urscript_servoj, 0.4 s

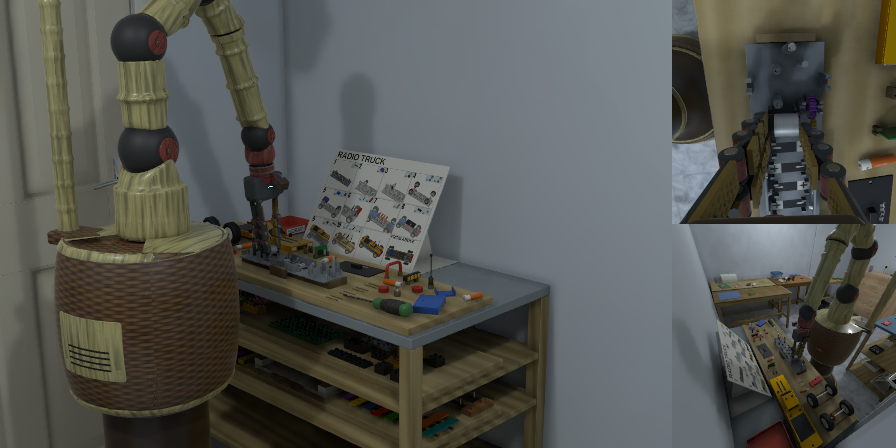R joints 6 -2 48 113 -6 16 -73, 426 -48 86, 8 -4 -100, 95 -30 9, 30. Torso joints 253. Camera -1469 -1260 697, 85 46 -25, 47 -88 -1
servoj([0.1030, -0.0353, 0.8376, 1.9668, -0.1021, 0.2828, -1.2664])
rq_move(197)
set_torso([0.253])

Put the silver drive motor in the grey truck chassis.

servoj([0.1203, 0.0397, 0.8082, 1.9095, -0.0198, 0.3782, -1.3646])
rq_move(255)
